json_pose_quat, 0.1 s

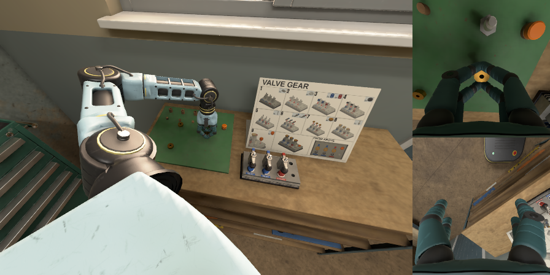R 376 -262 305, 0 0 -100, 0 100 0, 112, tips 19 -66 131, 19 66 131, -19 66 131, -19 -66 131. L 393 415 45, 0 0 -100, 70 -71 0, 0, tips 20 3 130, 19 -4 130, -19 -3 129, -19 4 130. Base. Head 51 50. Camera 101 61 566, 40 50 -77, 78 -63 0
{"right": {"position": [0.376, -0.262, 0.305], "rotation": [0.001, 0.000, -1.000, 0.000], "gripper": 0.112, "thumb": [0.019, -0.066, 0.131], "index": [0.019, 0.066, 0.131], "middle": [-0.019, 0.066, 0.131], "ring": [-0.019, -0.066, 0.131]}, "left": {"position": [0.393, 0.415, 0.045], "rotation": [0.000, -0.925, -0.380, 0.002], "gripper": 0.000, "thumb": [0.020, 0.003, 0.130], "index": [0.019, -0.004, 0.130], "middle": [-0.019, -0.003, 0.129], "ring": [-0.019, 0.004, 0.130]}, "base": [0.000, 0.000, 0.000], "head": [0.889, 0.875]}

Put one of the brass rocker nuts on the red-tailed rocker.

{"right": {"rotation": [0.001, 0.000, -1.000, -0.001]}, "left": {"position": [0.408, 0.372, 0.081], "rotation": [0.000, -0.851, -0.525, 0.003], "thumb": [0.019, -0.001, 0.128], "index": [0.019, 0.005, 0.125], "middle": [-0.019, 0.005, 0.125], "ring": [-0.019, -0.005, 0.125]}}
